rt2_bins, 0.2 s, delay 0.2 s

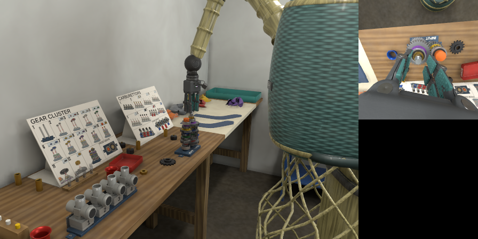R 479 -503 231, 0 -1 -100, 66 75 -1, 37. Base. Camera 421 992 601, 8 -96 -28, -100 -9 2

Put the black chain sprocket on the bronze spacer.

0 136 141 131 128 127 148 144 128 128 128
